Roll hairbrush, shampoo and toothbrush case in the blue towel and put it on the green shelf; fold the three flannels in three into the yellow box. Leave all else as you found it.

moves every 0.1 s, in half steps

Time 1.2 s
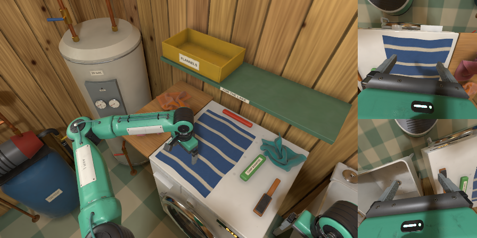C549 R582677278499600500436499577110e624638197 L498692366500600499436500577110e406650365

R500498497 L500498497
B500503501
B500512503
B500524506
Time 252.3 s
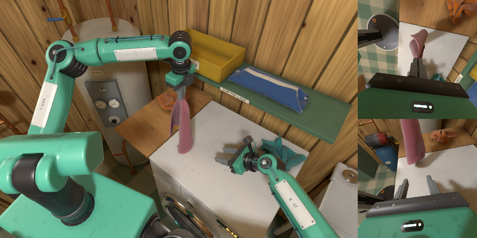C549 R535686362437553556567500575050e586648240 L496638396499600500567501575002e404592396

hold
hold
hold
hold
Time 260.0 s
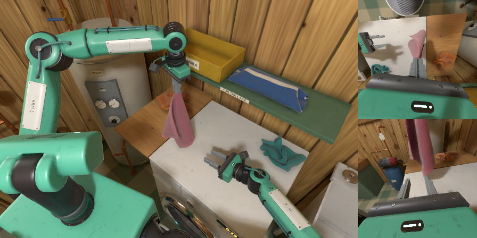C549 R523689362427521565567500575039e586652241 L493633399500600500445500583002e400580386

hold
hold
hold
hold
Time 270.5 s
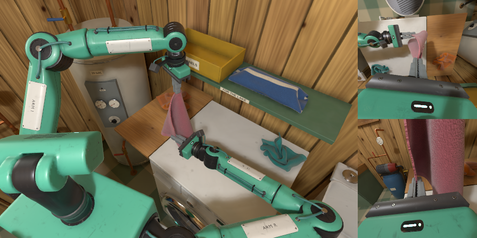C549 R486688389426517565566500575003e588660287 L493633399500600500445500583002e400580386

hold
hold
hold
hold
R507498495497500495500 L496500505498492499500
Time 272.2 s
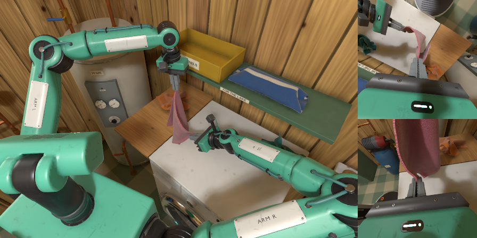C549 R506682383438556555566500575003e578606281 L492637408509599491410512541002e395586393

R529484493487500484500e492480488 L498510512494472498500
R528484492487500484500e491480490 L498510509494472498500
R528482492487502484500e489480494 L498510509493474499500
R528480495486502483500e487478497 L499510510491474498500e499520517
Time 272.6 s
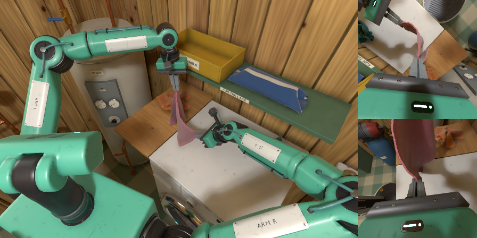C549 R513678381447570548566499575003e576602278 L492640411512598488403515519002e394587395

R528480495484500484500e486476501 L499512510493474496500e495528525
R525482495486500486500e485478503 L497514510493474499500e496524520
R525480495487500484500e489482504 L498512509493474499500e501514511
R525480495487500484500e493490505 L501512506493474499500e502510507
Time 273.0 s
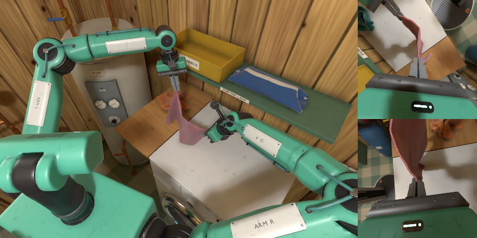C549 R520675381455580540566500575003e573597277 L493643414516598485401516498002e393591398

R525478495487500484500e494494508 L502512507491472498500
R524480496486500486500e497496510 L502514507490472499500e501518514
R523480498486500486500e497498513 L502514507492474501500e501526521
R523480498486500483500e497498516 L502516507492474501500
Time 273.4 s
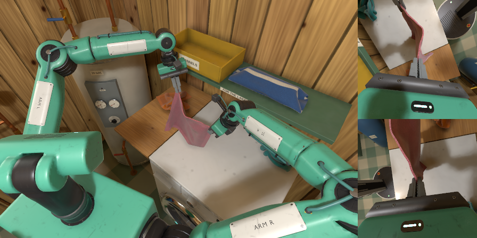C549 R526671380465588531566500575003e572596278 L494647415519597482404515477002e392594401

R523478498486500483500e497498516 L502516504490474499500
R523476498487500484500e499500517 L502514504490474499500
R523476498487500484500e499502520 L502516504492474501500
R523476498487502484500e499502523 L505518504492474501500e504522514
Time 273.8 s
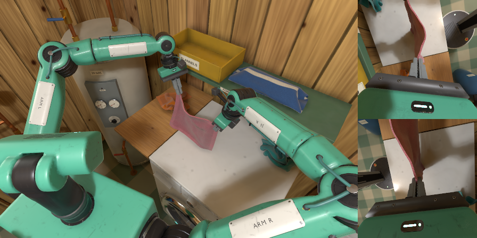C549 R532666380476595521566500575003e572596281 L495651417522595479410512458002e392596402

R521476499486502486500e498502524 L505518504490474499500e501532521
R519476503486500486500e497504529 L505516504489474501500e503526515
R519476503487500484500e497504531 L503516503489476501500
R520474501487500484500e497504531 L506516499490476502500
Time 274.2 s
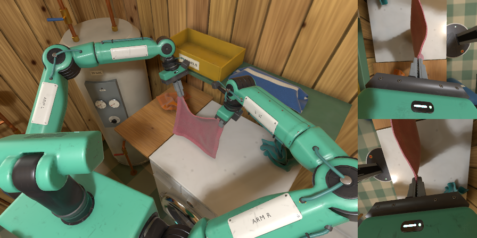C549 R537661381487598512566500575003e571596285 L497655418526594476420507441002e392600405

R517474501487500484500e496504533 L506518499490476502500
R513482500489500488500e495506527 L506514499492480501500
R507488501494500492500e498506522 L503508500494486501500e504520511
hold
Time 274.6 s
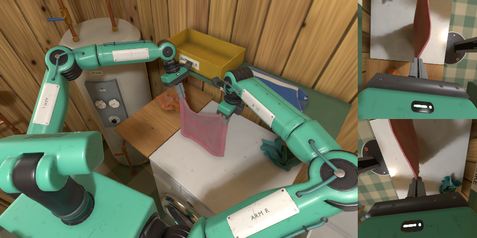C549 R540658381495600505566500575003e571597290 L498658418528593475428503431002e392602406

R498496499
R497496497500500500500 L497498497
hold
hold
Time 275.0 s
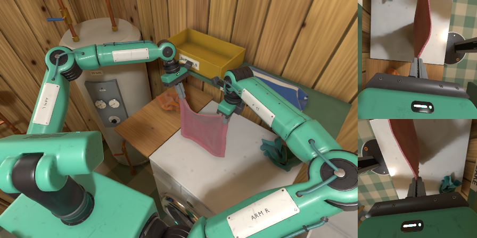C549 R540658381495600505566500575003e571597290 L498658418528593475428503431002e392603407

hold
hold
hold
hold
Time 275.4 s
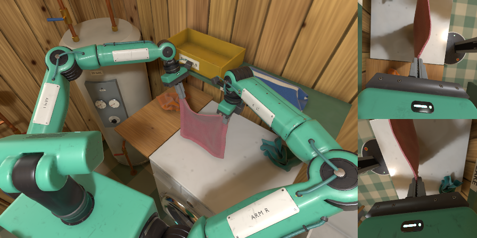C549 R540658381495600505566500575003e571597290 L498658418528593475428503431002e392603407

hold
hold
hold
hold
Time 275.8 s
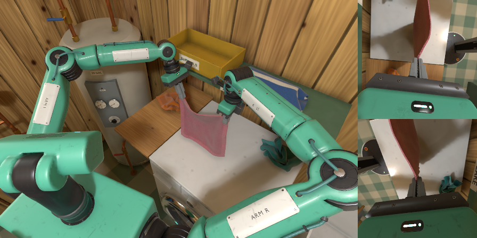C549 R540658381495600505566500575003e571597290 L498658418528593475428503431002e392603407

hold
hold
hold
hold
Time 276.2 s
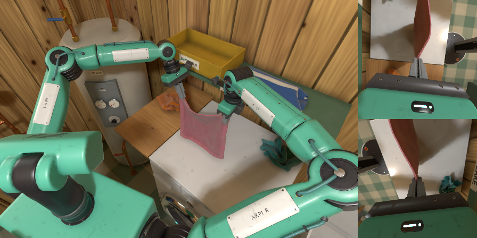C549 R540658381495600505566500575003e571597290 L498658418528593475428503431002e392603407

hold
hold
hold
hold
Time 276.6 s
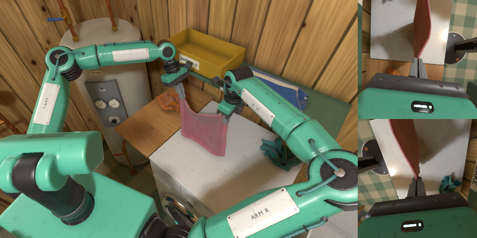C549 R540658381495600505566500575003e571597290 L498658418528593475428503431002e392603407

hold
hold
hold
hold
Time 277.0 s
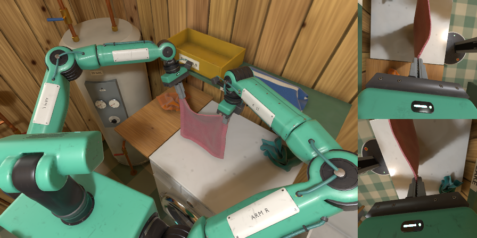C549 R540658381495600505566500575003e571597290 L498658418528593475428503431002e392603407

hold
hold
hold
hold
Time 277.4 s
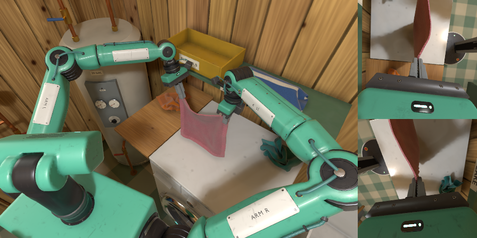C549 R540658381495600505566500575003e571597290 L498658418528593475428503431002e392603407

hold
hold
R505502504 L502498507
R512506510 L508500515
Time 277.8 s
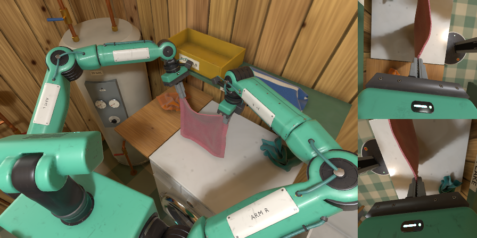C549 R541658382495600505566500575003e571597290 L499658419528593475428503431002e393603407

R520512517 L512504520
R522518518 L515508523
R516524516e509524520 L510514519
R508530506e516534518 L504520511
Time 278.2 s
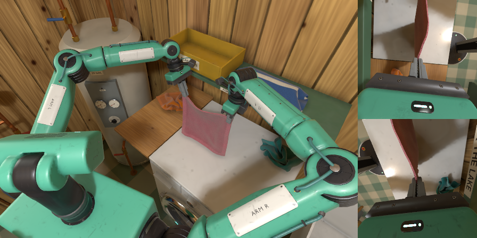C549 R545663385494600505566500575003e572601293 L502661424528593475428503431002e397606408

R497532495e514528509 L496524499
R487530487e509518502 L487528487
R481528482 L481528482
R480526481 L478528482
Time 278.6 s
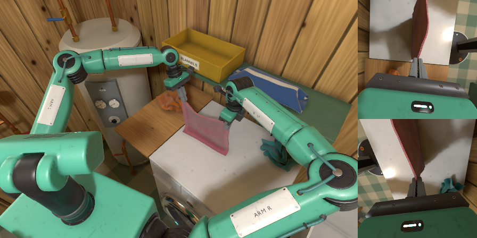C549 R543669383495600505566500575003e575605293 L500666422528593475428503431002e395608409

R481526479 L480528481e483502504
R481526479 L479526478
R479524478 L479524478
R478524476 L478524476
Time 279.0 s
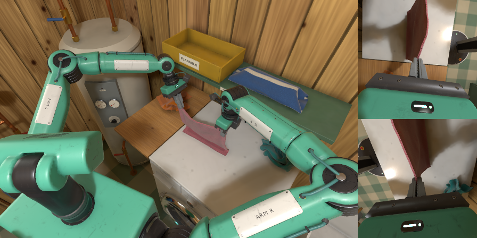C549 R539676378495600505566500575003e576607291 L496673417528593475428503431002e390608410

R478524476 L477524478
R478522476 L477522478
R478522476 L476522475
R476522475 L476522475
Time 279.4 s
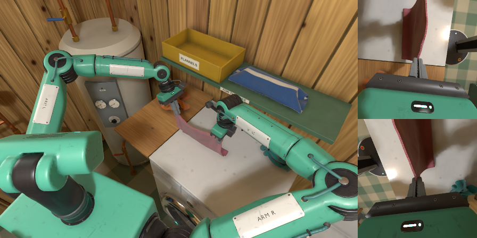C549 R535682373495600505566500575003e577608289 L491679412528593475428503431002e385609411

R476522475 L476522475e486500501
R476522475 L478522476e487498500
R478522476e512524502 L478522476
R478522476e512526502 L476522475
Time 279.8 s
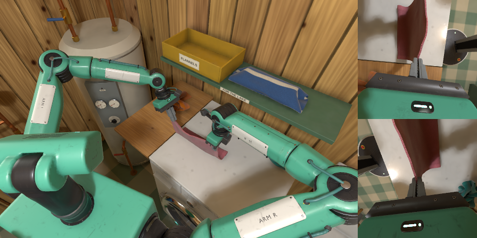C549 R530687368495600505566500575003e579611288 L487684406528593475428503431002e382608411

R478522476 L478522476
R478522476 L477524478
R478522476 L477522478
R476522475 L478522476
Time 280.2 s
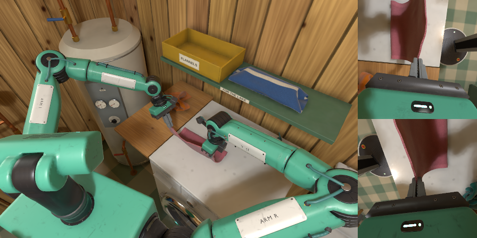C549 R526692363495600505566500575003e580613288 L482689402528593475428503431002e378608411

R476522475 L478522476
R478522476 L476524475
R478522476 L476524475
R478522476 L478522476
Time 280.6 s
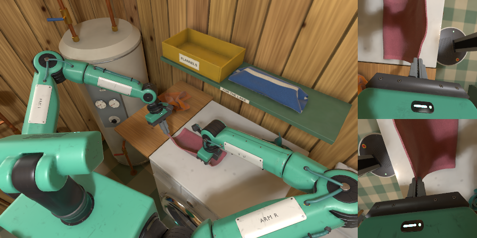C549 R521698358495600505566500575003e581615288 L478695396528593475428503431002e375609411

R478522476 L478522476e496498499
R476522475 L478522476
R476522475e504514508 L476520475
R478522476e509528508 L476522475
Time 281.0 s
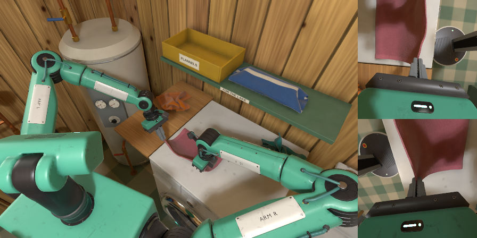C549 R516703353495600505566500575003e581617289 L473700391528593475428503431002e374609411

R476522475e508526509 L478522476
R478520476 L479520478
R484514482 L481516482
R487510487 L487510487
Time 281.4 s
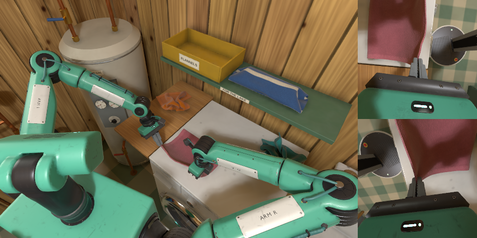C549 R513707349495600505566500575003e582621291 L469704387528593475428503431002e372608411

hold
L497500497
hold
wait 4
L501498498
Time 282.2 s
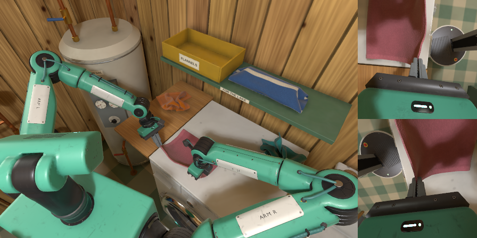C549 R512708348495600505566500575003e582621291 L469705387528593475428503431002e372608411

hold
L498500499
hold
hold
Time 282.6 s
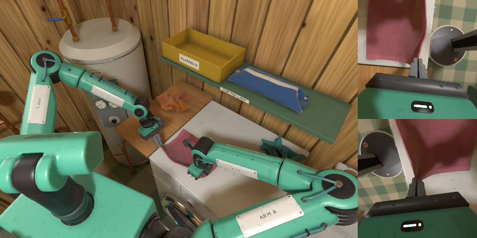C549 R512708348495600505566500575003e582621291 L469705387528593475428503431002e373609411

R503500500495500503500 L503500505497500503500
R509502505490500509500 L508500512491502508500
R512504510486500514500 L512502517487504513500
R515504513483498517500 L515506520484504516500
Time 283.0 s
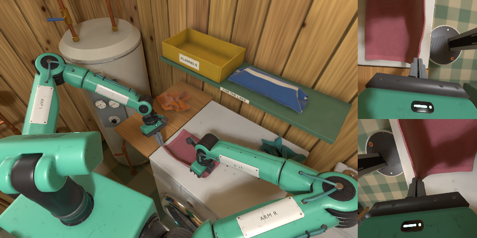C549 R514708350489599498566509575003e583623291 L471705389522592469427495432002e375613413

R514506512482498516500 L515508520482504516500
R513506513482500516500 L514508517482504516500
R511508512480500517500 L513508516482504516500
R511508512480500517500e499514520 L513508516482506516500
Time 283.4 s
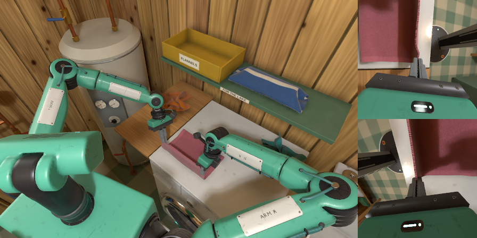C549 R518710353476596483563528572003e584628292 L475708394510589456426477436002e383621416

R511510512482498516500 L513512516482506516500e538562514
R508510512482498516500 L513514516482504516500
R508512512480500517500 L513518516482504516500
R509512510480500517500 L513518513482504516500e550556503
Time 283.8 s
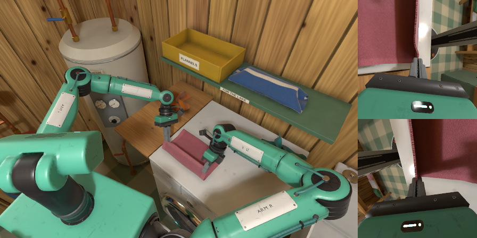C549 R520713356465588470558546567003e583631298 L478711397498582443428459444002e392632418

R508514509483500517500 L511518512482504516500e546564501
R507514511483500517500 L508518512482504516500e548564498
R505514509480498517500 L508520512482506516500e556554492
R505516507480498517500 L508522512482506516500
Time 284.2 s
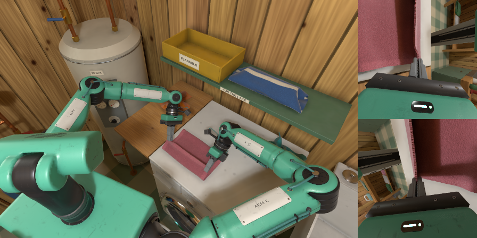C549 R522716358454578458550562560003e582637304 L481715400486572432432443454002e402645418

R505518507482500516500 L508524509482504516500
R505518507482500516500 L506526508482504516500
R502514504485498511500 L503520505485504511500
R502510501491500508500 L500512503491502508500
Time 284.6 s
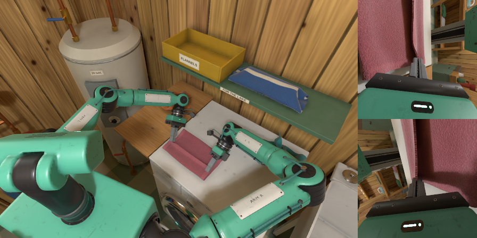C549 R524720360446566448542575552003e581644309 L483721403477560423438431464002e412655414

R498502499496500505500
hold
L498498499500502500500
hold
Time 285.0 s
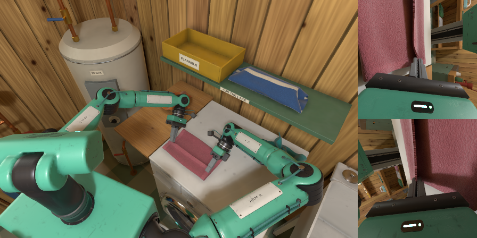C549 R524721360445564447540576550003e581645310 L483721403476559423439429466002e414656414

hold
hold
R497498500
R497500500500500500510 L496498499500500500510
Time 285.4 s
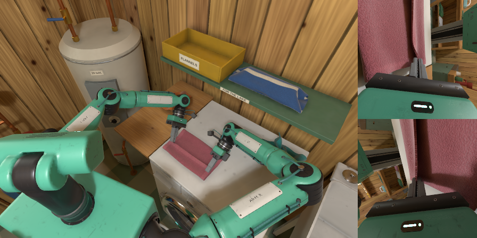C549 R524721360445564447540576550004e581645310 L483722403475558423439429466002e414656414

R500502500500500500506 L497498500500500500506
R502500501498500499504 L500498503500500500510
R500498503 L502498501
R500496503500500500514 L500496500500500500510
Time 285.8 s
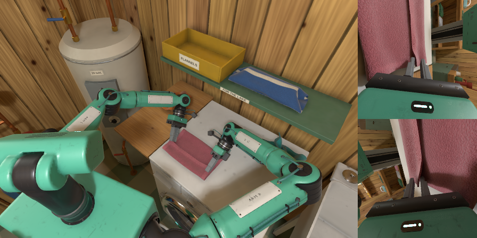C549 R525721361445564446541577550022e580645311 L483721403475558423439429466022e415656413

R500494500 L499494502
R500496500
hold
hold
hold
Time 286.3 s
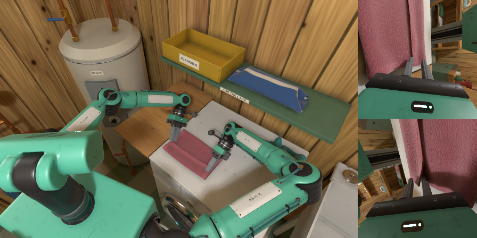C549 R525721361445564447540577550023e580645311 L484721404475558423439429466022e415656413

R506494508 L502492507
R515490520 L506488515
R523486529 L511486522
R527482533501500498500 L512484526501500498500
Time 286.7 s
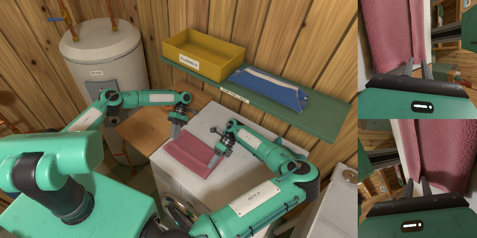C549 R528720364445564447540577550023e579645313 L485719406475558423439429466022e418657412

R525482529510500491500 L515484523514500496500
R521486522518500481500e496470502 L515484520526498493500e506460499
R517486517519498477500 L514484514532498490500
R516486516519498477503 L513486513533498491504
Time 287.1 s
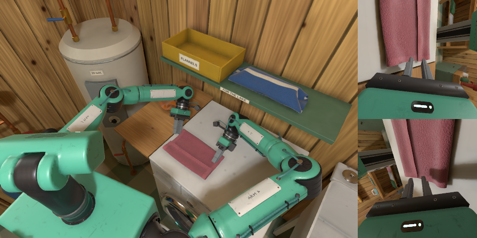C549 R534716371453575454548566558023e579640312 L489716412479571433436438455022e419649412

R514488514520500475500 L513488516533498491500
R514490514520500475500 L513490516533498491500
R514490514520500475500 L513490513533496491500
R514492514520500475500 L513492513533496491500e495458496
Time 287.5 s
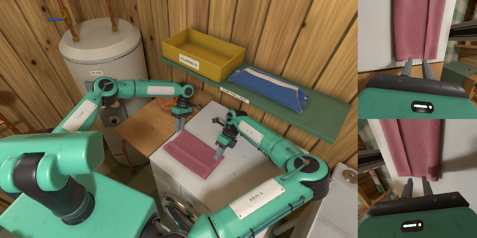C549 R537715374466587465557549566026e579633309 L492714415483585450434453441026e416639412

R514494514522498477500 L513496516532498490500e499460494
R514498514521498478500 L514498517532498490500
R516504516522500479500 L514502517532496490500
R516508516524500478500 L514506517533496488500
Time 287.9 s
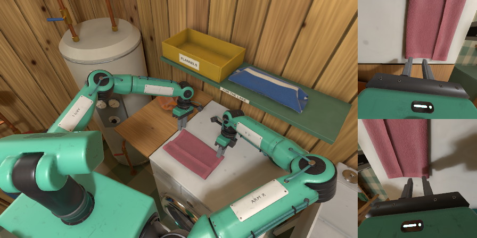C549 R541715378483597482564525573026e580629306 L496714419491596475433476430026e415630411

R516510516524500478500 L514510517531498487500
R514510514522500479503 L514512517530498489503
R509508510517500486500 L513510513523496491500
R505506507512500489500 L508506506515498494500
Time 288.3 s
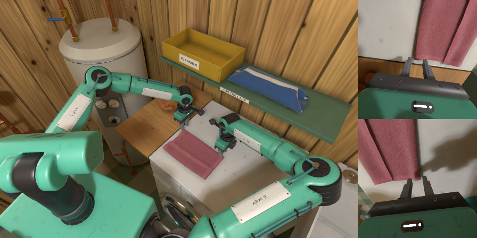C549 R545717381497600497566504575029e580627304 L500717423499600496434497425029e415625410

L500502503508500496500e507494495
R497500500
L498498499500500500500
hold
